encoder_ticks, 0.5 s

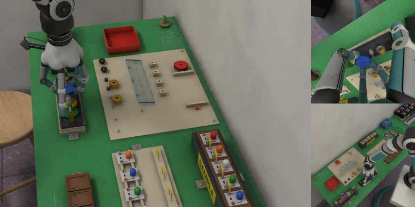R joints -8 15 137 0 28 19, 412 51 69, 0 0 -100, 98 -20 0, 35, tips 0 -25 147, 97 -32 140, 15 21 146, -16 21 147, -97 -32 141. Torso joints 668. Base. Camera 64 -922 904, 41 63 -66, 85 -53 1
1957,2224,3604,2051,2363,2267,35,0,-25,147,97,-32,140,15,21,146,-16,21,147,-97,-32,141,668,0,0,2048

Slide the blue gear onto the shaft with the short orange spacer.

1956,2260,3603,2052,2327,2267,20,0,-21,145,97,-32,140,14,18,145,-13,17,146,-97,-32,141,668,0,0,2048
